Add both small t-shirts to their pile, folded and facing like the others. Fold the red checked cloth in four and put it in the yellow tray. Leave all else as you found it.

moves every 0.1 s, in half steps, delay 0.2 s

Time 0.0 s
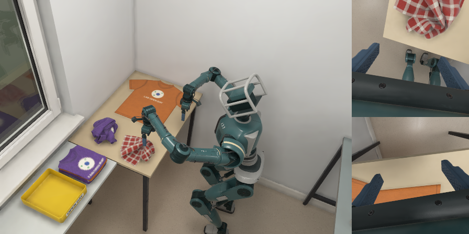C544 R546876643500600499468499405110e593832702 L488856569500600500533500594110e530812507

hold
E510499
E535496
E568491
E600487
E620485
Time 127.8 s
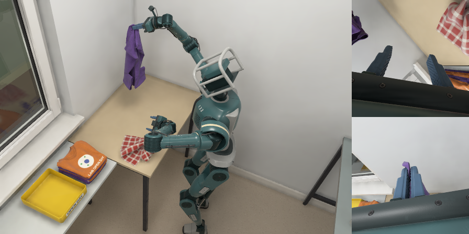C544 R457742683410538521525505597005e546777702 L487857602442551564471560425066e496792505

R511492486 L508496518504504533500
R512490484 L508494518505504535500
R512490484e498494496 L510494522505504535503e493544529
R513490481e500490496 L510494522505504535500e496554521
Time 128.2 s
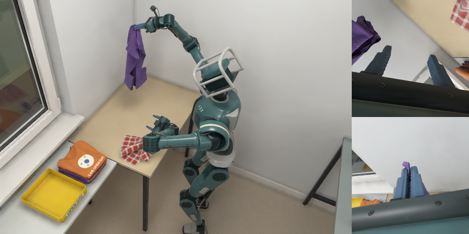C544 R460740680410538521525505597005e546776701 L489857606436534569450550429069e494799510

R513492481 L510494522503504536500e500558515
R514492483 L512494521503506536500e502548519
R514490483 L510494522505506535500e504544518
R514490483 L511494524504506533500e507548516
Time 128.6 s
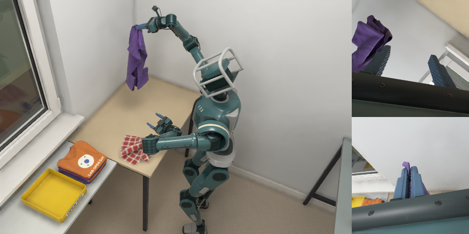C544 R462738676410538521525505597005e546774700 L491855611432514572436537433072e493810516

R515492480 L511494526504504533504e508550512
R515492480 L511492526505504535500e510550513
R515490480 L513492525505506535503e511544510
R515490480 L513494525503506536500e509534516
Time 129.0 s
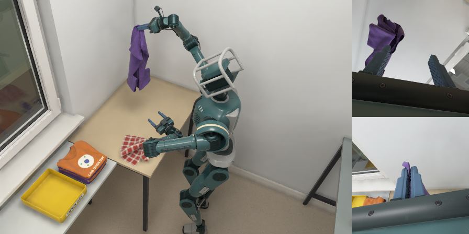C544 R466736672410538521525505597005e546772699 L493854616434495575426520436074e494820519

R516490482 L512494523503504531500e507526516
R510494489 L507496515502504519500e504514509
L502500504501502506500
hold
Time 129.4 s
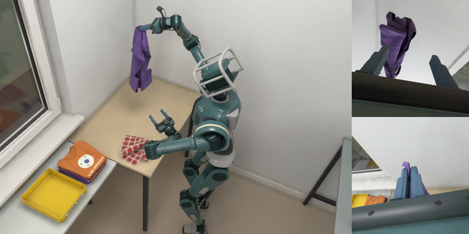C544 R469734668410538521525505597005e546770698 L496853620439478576421504439077e496828522

L500500500
hold
hold
R499500498 L497500499
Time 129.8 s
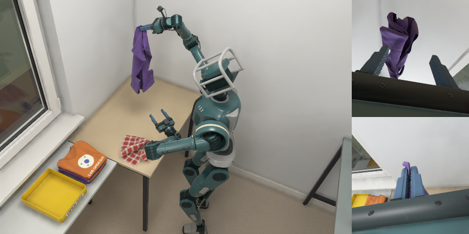C544 R469734667410538521525505597005e546769698 L496852622442474577420500440077e497829522

hold
hold
hold
hold
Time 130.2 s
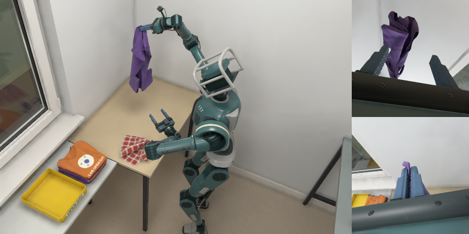C544 R469734667410538521525505597005e546769698 L496852622442474577420500440077e497829522

hold
hold
hold
hold
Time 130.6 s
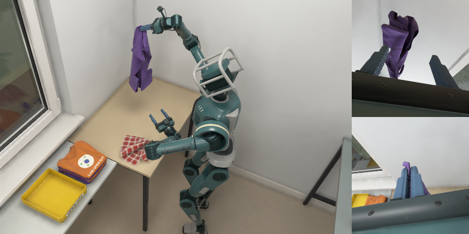C544 R469734667410538521525505597005e546769698 L496852622442474577420500440077e497829522

hold
hold
hold
hold
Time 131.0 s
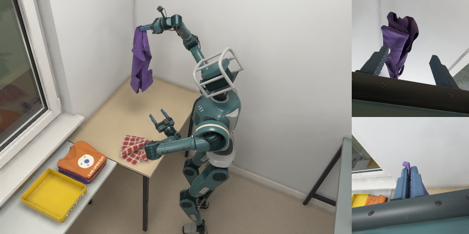C544 R469734667410538521525505597005e546769698 L496852622442474577420500440077e497829522

hold
hold
hold
hold
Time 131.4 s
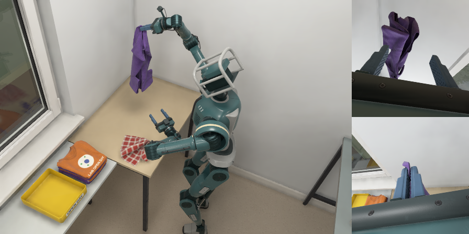C544 R469734667410538521525505597005e546769698 L496852622442474577420500440077e497829522

hold
hold
hold
hold
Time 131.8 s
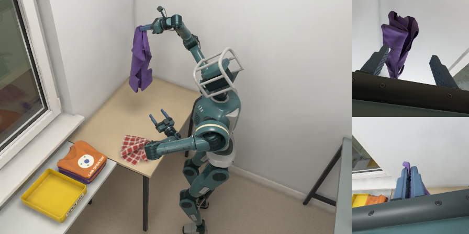C544 R469734667410538521525505597005e546769698 L496852622442474577420500440077e497829522

hold
hold
hold
hold
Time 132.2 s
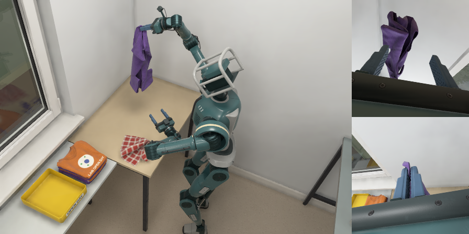C544 R469734667410538521525505597005e546769698 L496852622442474577420500440077e497829522

hold
hold
hold
hold
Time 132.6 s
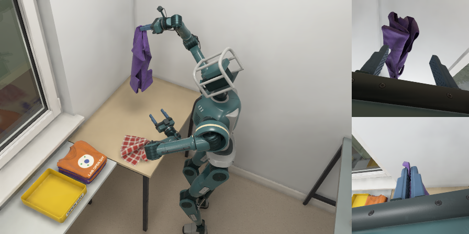C544 R469734667410538521525505597005e546769698 L496852622442474577420500440077e497829522

hold
hold
hold
hold
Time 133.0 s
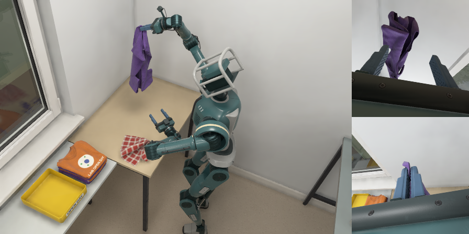C544 R469734667410538521525505597005e546769698 L496852622442474577420500440077e497829522

hold
L474502516503502503495
L448506532507506506490
L443506539507508506500
L447504539507506506485e499496531
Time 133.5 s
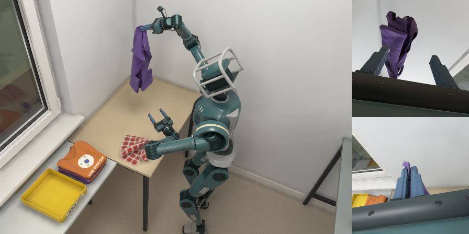C544 R470734667410538521525505597005e546769698 L492853624443472577420500440077e497829523

L449502538509506505500e500498535
L454502538507506506482e502500534
L459502536506506504500
L463500536505506502496
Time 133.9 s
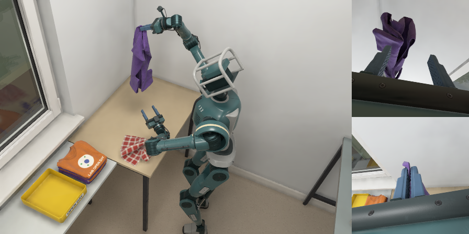C544 R469734667410538521525505597005e546769698 L481853632448465578417500445065e496828529

L465498535503504503500
L468496536503502503500
L471494537505502502500
L474492536505502502496
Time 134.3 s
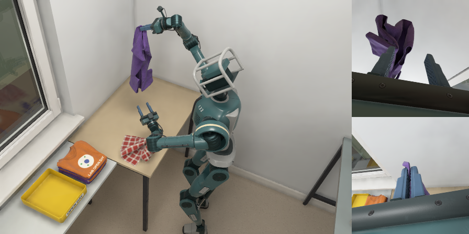C544 R469734667410538521525505597005e546769698 L474853639452461578415500448057e497829536

L477492537503502503500
L480488538503504503497
L482486539503504503500
L487488534503502501500e513512529
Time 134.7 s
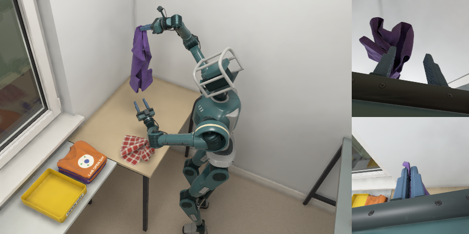C544 R469734667410538521525505597005e546769698 L468852647454457578414500449053e500831544

L494492520e508514514
L498498505500500500500
hold
hold
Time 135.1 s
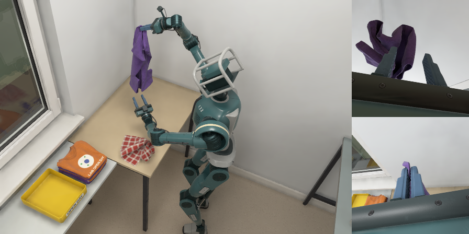C544 R469734667410538521525505597005e546769698 L465849654456455578413500451050e502833550

hold
L492498512500500500497
L485496524500500500495
L485494531
L487494525e514512522
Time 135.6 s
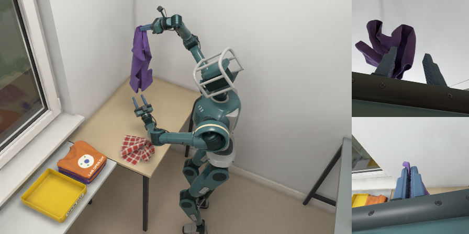C544 R469734667410538521525505597005e546769698 L464849655456455578413500451050e503833551

L489492520e512512517
L488490518500500500500
L490486517
L493486514500500500497
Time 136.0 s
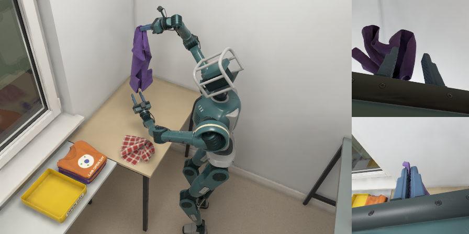C544 R469734667410538521525505597005e546769698 L461848661456454578413500451045e506834556

L493484510
L494480511
L494476511
L495476509
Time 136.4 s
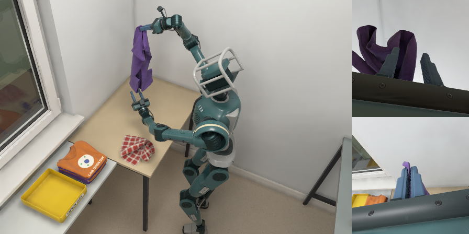C544 R469734667410538521525505597005e546769698 L459845664457454578413500451042e507833559

L495474504
L496474502
L500484500
L501494502
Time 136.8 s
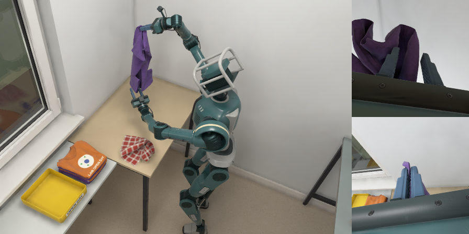C544 R469734667410538521525505597005e546769698 L459840666457454578413500451042e506830560

hold
hold
hold
hold
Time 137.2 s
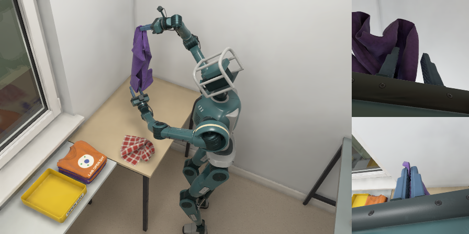C544 R469734667410538521525505597005e546769698 L458837666456455578413500451042e505829559

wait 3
L498496505500500500491
L495490509500502500481
L495490509
L496494506
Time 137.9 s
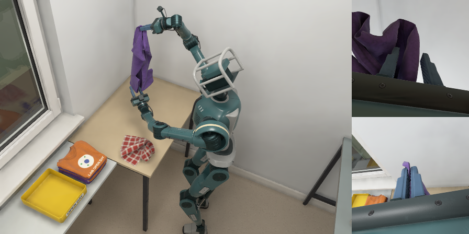C544 R469734667410538521525505597005e546769698 L458837667457454578413500451036e505829560

L497498503
hold
hold
L500500500500500500490
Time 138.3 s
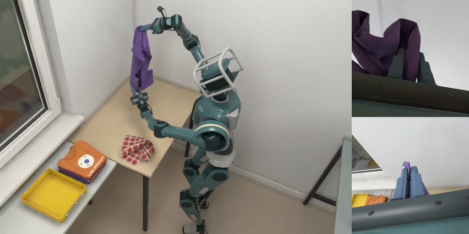C544 R469734667410538521525505597005e546769698 L457835668457454578412500452023e506828561

hold
L500500500500500500493
hold
L502500499500500500495
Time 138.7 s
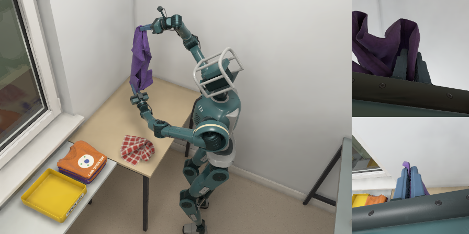C544 R469734667410538521525505597005e546769698 L457835668457454578412500452013e506828562

L502500499500500500495
hold
hold
hold
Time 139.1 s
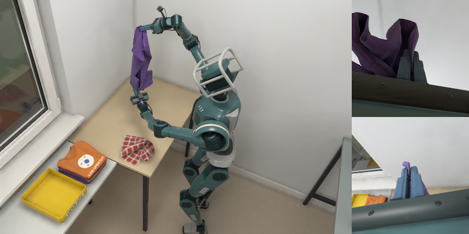C544 R469734667410538521525505597005e546769698 L457835668457455578412500452003e506828561

hold
hold
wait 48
R497504508 L489496470494500496500
R494508516 L478494440490500493500
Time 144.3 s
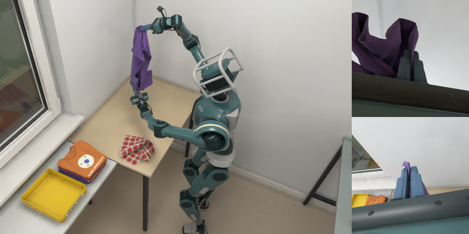C544 R469734667410538521525505597005e546769698 L457835668457455578412500452003e506828561

R490514517 L473490424489500494500
R490516517 L478486431489502494500e463460418
R494518520 L478482435489502494500e471456425
R496520519 L479480439489502494500e478456431
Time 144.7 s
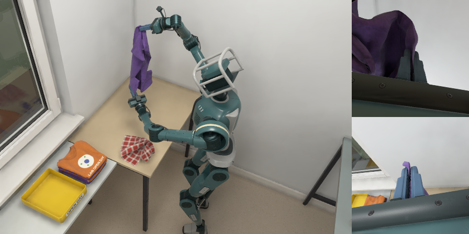C544 R468735670410538521524505597005e546771699 L454834658456461581412500452003e499824548

R495522518 L482478440489502494500
R492524517 L484476444489502494500
R493526518498500501500 L487474451489502494500
R495528518 L489472457489502494500
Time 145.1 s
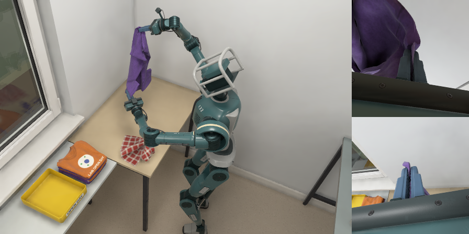C544 R467740674410538521525505597005e548775702 L449830644455470584412500453003e493815532

R497528517 L492470462488502492500
R494528516500498500500 L494470468488502492500
R495532518502496499500 L496466471486502493500e504448465
R496536519502494499500 L498462475486502493500e508438468
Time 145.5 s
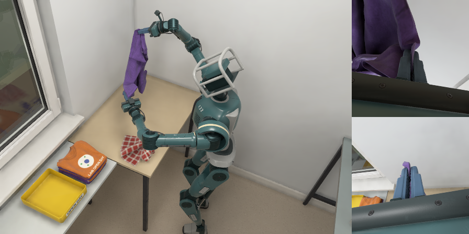C544 R465745677410538521525506597005e550779705 L447825635455479587411500454003e493806520

R496540521501492497500 L500454476486500493500
R496544521501492497500 L500448476486500493500
R496548521503492497500 L501442478485502491500
R496550521503492497500 L502438479483502492500
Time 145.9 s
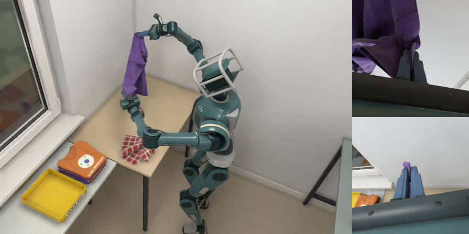C544 R464753682409539517521505598005e554785709 L446816628455492589411500455003e494793513

R496552521502492499500 L502436479484502494500
R497554519502492499500 L504432481486502493500
R497556517501492497500 L503432483485502491500
R498556514501492497500 L504432485485502491500
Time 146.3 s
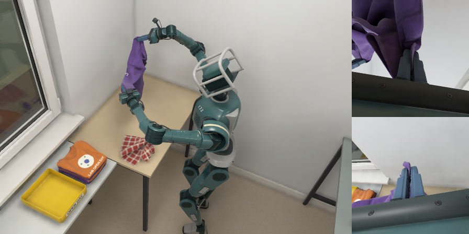C544 R463764687409540513515503599005e561791712 L447803624456505590410500456003e499778508

R498556514501492497500 L503434488486500493500
R498558510503492497500 L504434489486500493500
R499558507503492497500 L506436493486502493500
R501556502501492497500 L506440495487502495500
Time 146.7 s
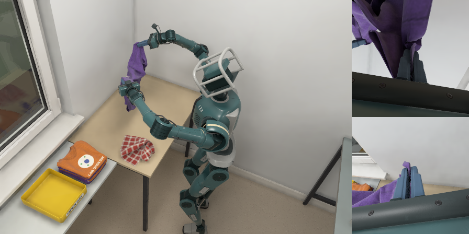C544 R462776690409541508509502600005e567797715 L447788620457517589410501457003e506765506

R499554498501494497500 L508442499489500496500
R498554496501494497500 L509444505491500495500
R497556493498496496500 L511446510494500496500
R497556488498496496500 L514446516495500498500
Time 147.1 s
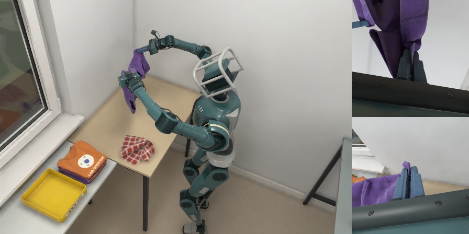C544 R462789691410543504504500600005e573800716 L449775619459527587410500457003e511757507

R496556486500494496500 L515446519493500499500
R496558486 L517446523494500496500
R494560481500496496500 L519446529494500496500
R494558476500494496500 L521446532494500496500
